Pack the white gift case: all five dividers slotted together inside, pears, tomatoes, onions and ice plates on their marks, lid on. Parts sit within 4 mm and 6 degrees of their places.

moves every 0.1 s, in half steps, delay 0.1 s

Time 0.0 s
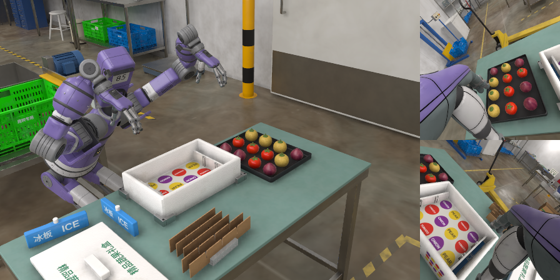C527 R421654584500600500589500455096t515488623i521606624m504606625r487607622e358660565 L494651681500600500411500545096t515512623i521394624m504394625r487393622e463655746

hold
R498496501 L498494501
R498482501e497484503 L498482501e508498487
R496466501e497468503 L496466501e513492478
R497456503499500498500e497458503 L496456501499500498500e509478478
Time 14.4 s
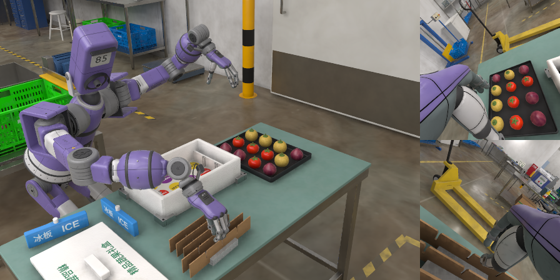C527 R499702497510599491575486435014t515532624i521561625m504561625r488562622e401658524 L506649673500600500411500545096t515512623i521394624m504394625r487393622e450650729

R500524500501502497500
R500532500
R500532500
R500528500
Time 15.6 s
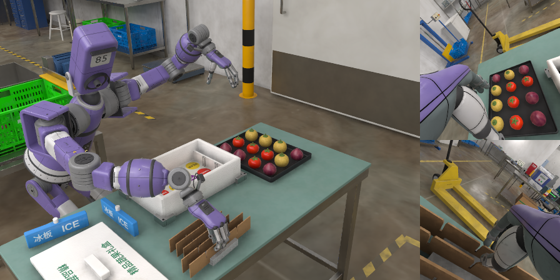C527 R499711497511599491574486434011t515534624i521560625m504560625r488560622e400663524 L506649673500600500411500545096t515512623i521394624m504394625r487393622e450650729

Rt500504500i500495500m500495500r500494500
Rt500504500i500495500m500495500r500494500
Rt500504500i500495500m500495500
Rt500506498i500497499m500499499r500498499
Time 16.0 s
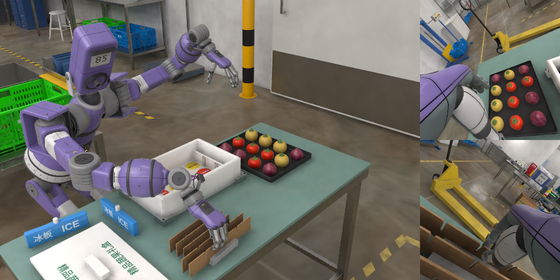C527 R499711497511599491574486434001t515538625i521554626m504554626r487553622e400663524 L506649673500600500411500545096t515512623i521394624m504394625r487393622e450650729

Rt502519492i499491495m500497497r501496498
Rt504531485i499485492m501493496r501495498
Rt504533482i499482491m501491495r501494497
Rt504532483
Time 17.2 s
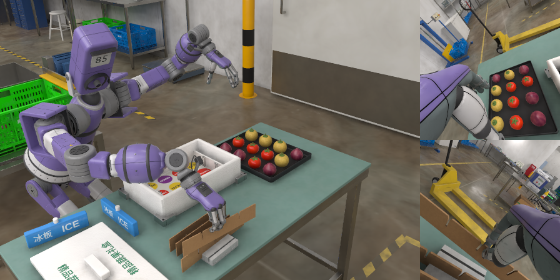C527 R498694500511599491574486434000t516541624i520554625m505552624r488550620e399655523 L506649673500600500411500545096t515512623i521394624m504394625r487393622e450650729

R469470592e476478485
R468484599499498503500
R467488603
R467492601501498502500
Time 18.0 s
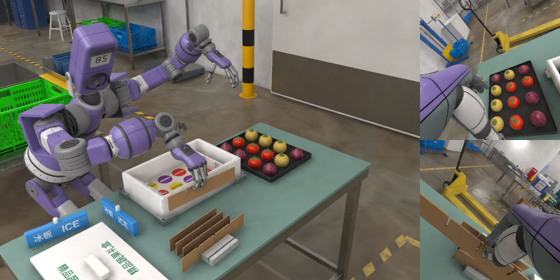C527 R484686541511599490576485437000t516541624i520554625m505552624r487551621e395649521 L506649673500600500411500545096t515512623i521394624m504394625r487393622e450650729

R467488603
R467488603501498502500t503531484i499479490m500493497
R467490601
R467492601499498503500e543480542
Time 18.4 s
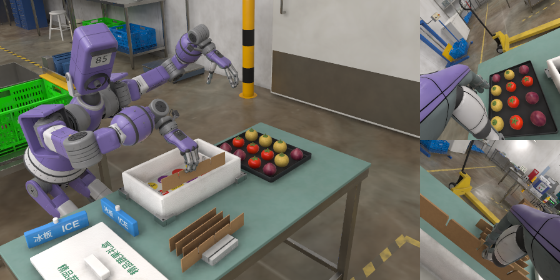C527 R477683563511599490577485437000t516541624i521554625m505552624r487551621e401645526 L506649673500600500411500545096t515512623i521394624m504394625r487393622e450650729

R470496598e542476544
R473506589501498502500e536468547
R482530556e524486530
R491550527e516510514
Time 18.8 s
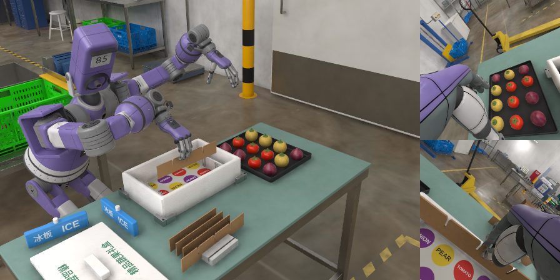C527 R470683583510599489577486438000t516541624i522554625m505552624r487551621e409640535 L506649673500600500411500545096t515512623i521394624m504394625r487393622e451650729

R496554508e510524503
R501536502
R500518500
hold
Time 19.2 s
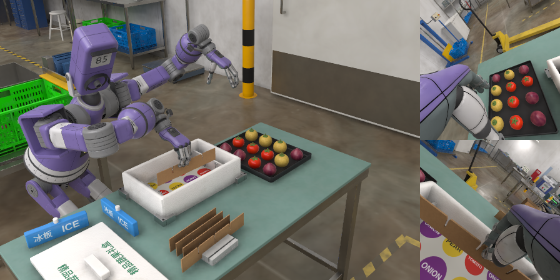C527 R470693584510599490577486438000t516541624i522554625m505552624r487551621e412643537 L506649673500600500411500545096t515512623i521394624m504394625r487393622e451650729

hold
hold
R504504499503502503500
R506508498504502505500
R506512500503502503500
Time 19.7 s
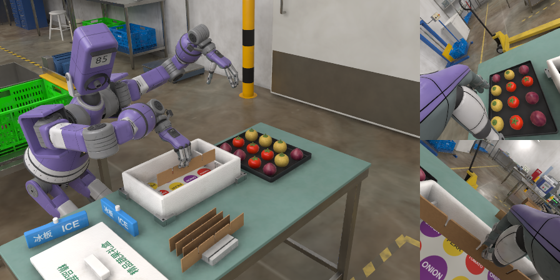C527 R470693584509599491577487438000t516541624i522554625m505552624r487551621e412644537 L506649673500600500411500545096t515512623i521394624m504394625r487393622e451650729

R503514501
R501516502
R503514501
R501514502501500497500t502531483i497479489r501498500
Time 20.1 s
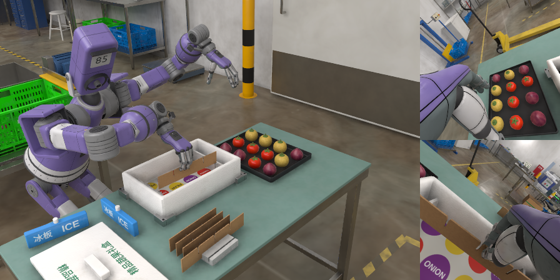C527 R470696584507599492577489437000t516541624i522554625m505552624r487551621e412646537 L506649673500600500411500545096t515512623i521394624m504394625r487393622e451650729

R498514501503500497500
R497512497503500497500
R497508497503500497500
R499504498
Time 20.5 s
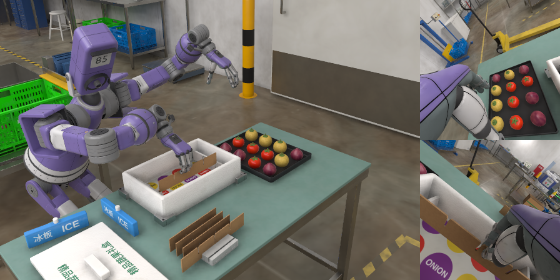C527 R470699584509599494577489437000t516541624i522553625m505552624r488551622e412648536 L506649673500600500411500545096t515512623i521394624m504394625r487393622e451650729

hold
hold
R500512500
R500524500498500501500
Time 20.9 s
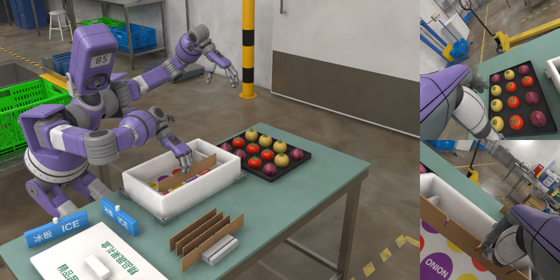C527 R470700584510599494577489437000t516541624i522553625m505552624r488551622e412648536 L506649673500600500411500545096t515512623i521394624m504394625r487393622e451650729

R500534500e506512506
R500536500499500503500e506514506
R500528500e503512501
R500520500
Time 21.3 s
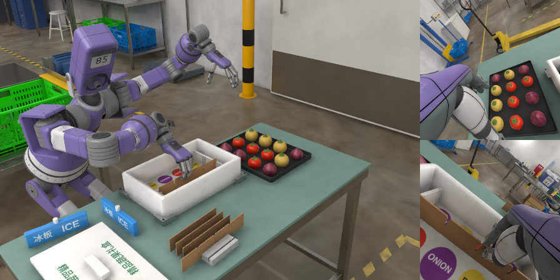C527 R470706584509599493577489437000t516541624i522553625m505552624r488551622e413651536 L506649673500600500411500545096t515512623i521394624m504394625r487393622e451651729

R500510500
R500504500
hold
hold
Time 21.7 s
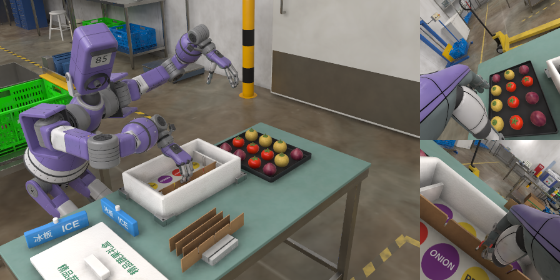C527 R470709584509599493577489437000t516541624i522553625m505552624r488551622e413652536 L506649673500600500411500545096t515512623i521394624m504394625r487393622e450650729

Rt500516493i498489495m500496498r500498499
Rt500499500i500499500m500499500r500499500
Ri500501500m500501500r500501500
Rt500499500i501502500m500502500r500502500
Rt500499500i500502500m500503500r500503500
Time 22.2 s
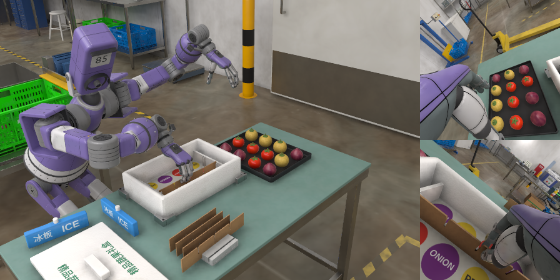C527 R470709584509599493577489437001t516539624i522555626m505553625r488552622e413652536 L506649673500600500411500545096t515512623i521394624m504394625r487393622e450650729

Rt500498500i500503500m500503500r500504500
Rt499494500i499506500m500506500r500509500
Rt499495500i499505500
Ri499503500
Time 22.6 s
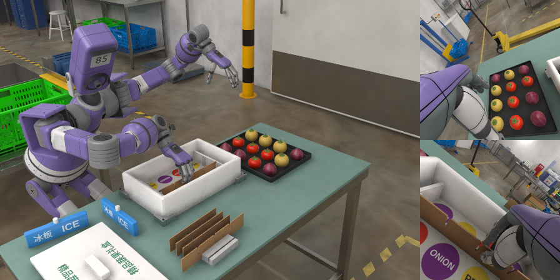C527 R470709584509599493577489437010t516535624i522560625m504559625r488559622e413652536 L506649673500600500411500545096t515512623i521394624m504394625r487393622e450650729

Rm500502501
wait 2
R500492500
R501476497
R504454492
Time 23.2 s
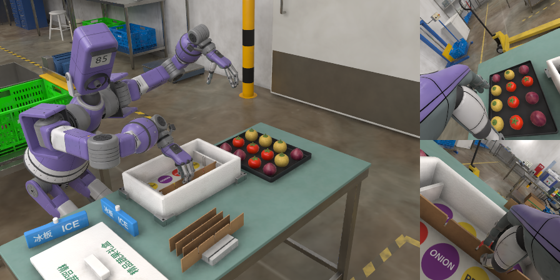C527 R470708584509599493577489437014t515533624i521561625m504561626r488562622e413652536 L506649673500600500411500545096t515512623i521394624m504394625r487393622e450650729

R505436483
R510432462e475462479
R517442436e461466467
R523462417e457484463
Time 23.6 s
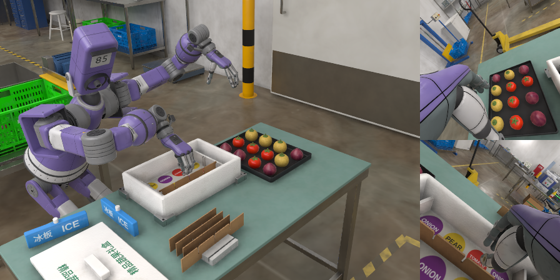C527 R471696580509599493577489437014t515533624i521561625m504561626r488562622e409646534 L506649673500600500411500545096t515512623i521394624m504394625r487393622e450650729

R525486406497502499500e456500461
R528502401e459510464
R527510399e461514467
R527512403e464512471
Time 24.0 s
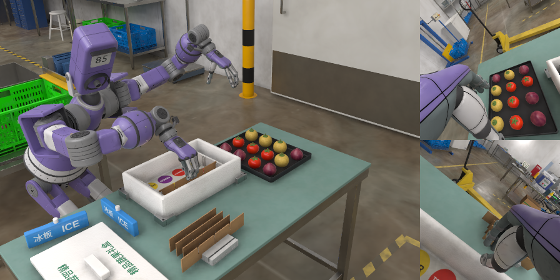C527 R477692560509599492576488436014t515533624i521561625m504561626r488562622e400645526 L506649673500600500411500545096t515512623i521394624m504394625r487393622e450650729

R527512403
R528512401
R527514399499502498500
R528512401
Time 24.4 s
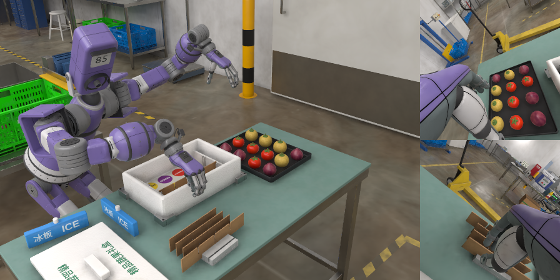C527 R482694542509599492576488436014t515533624i521561625m504561626r488562622e394648520 L506649673500600500411500545096t515512623i521394624m504394625r487393622e450650729

R528512401497502499500
R525510406e495506498
R525510410e503506501
R523510417e508512504
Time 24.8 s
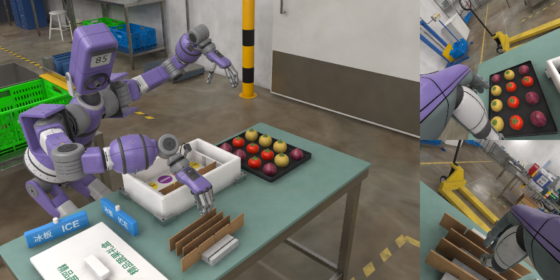C527 R489697518509599492575488435014t515533624i521561625m504561626r488562622e392651519 L506649673500600500411500545096t515512623i521394624m504394625r487393622e450650729

R520514433499500498500e510514505
R515516452e510510505
R508524474
R503520490
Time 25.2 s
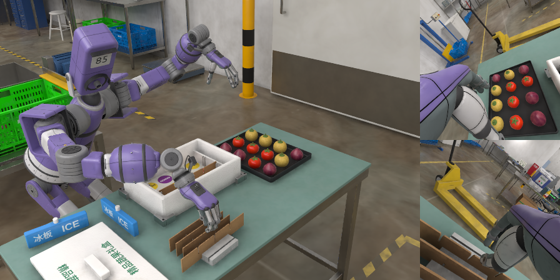C527 R493700503509599491575487435014t515533624i521561625m504561626r488562622e394653520 L506649673500600500411500545096t515512623i521394624m504394625r487393622e451650729

R501512497
hold
hold
hold
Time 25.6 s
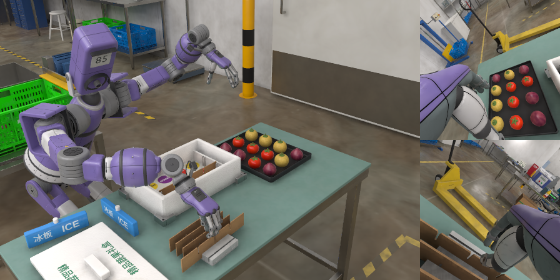C527 R494702501510599491575487435014t515533624i521561625m504561626r488562622e395655520 L506649673500600500411500545096t515512623i521394624m504394625r487393622e450650729

R500512500499502498500
R500524500
R498532501500502500500
R498532501500502500500
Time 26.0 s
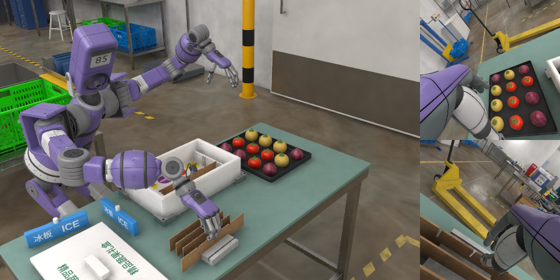C527 R494706501510599491574486435014t515533624i521561625m504561626r488562622e394656520 L506649673500600500411500545096t515512623i521394624m504394625r487393622e450650729

R499526503499502498500
R501518502
R500510500500502500500
hold
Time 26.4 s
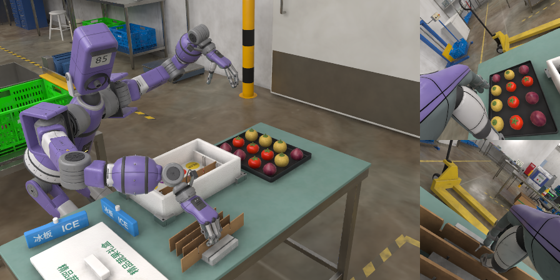C527 R494711502511599490573485434014t515533624i521561625m504561626r488562622e394659520 L506649673500600500411500545096t515512623i521394624m504394625r487393622e450650729

hold
hold
Rt500504501i500495500m500495500r500495500
hold
Rt500505500i500494500m500494500r500495500
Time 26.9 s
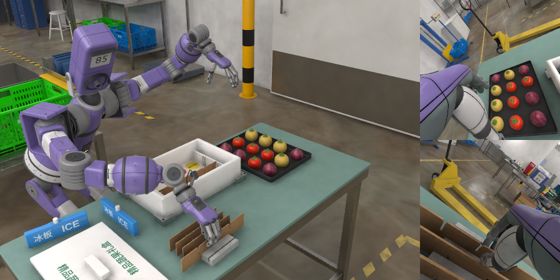C527 R494711502511599490573486433012t515533624i521560626m504560626r488561622e395659520 L506649673500600500411500545096t515512623i521394624m504394625r487393622e450650729

Rt500506500i500494500m500494500r500495500
Rt500506500i500494500m500494500r500495500
Rt500503499i500496499m500498499r500495500
Rt501514494i499493496m500497497r500494500
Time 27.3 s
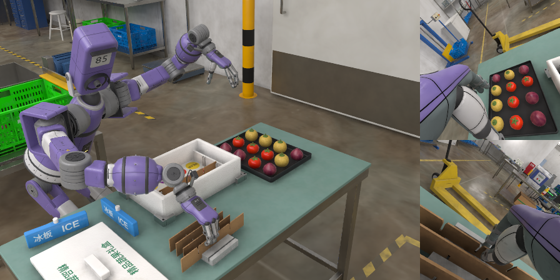C527 R494711502511599490573486433000t515538626i521553626m504553626r488554622e395659520 L506649673500600500411500545096t515512623i521394624m504394625r487393622e450650729

Rt503527487i499487493m500493495r500496498
Rt505535481i498482491m500491495r501494497
Rr501493497
Rr501494497
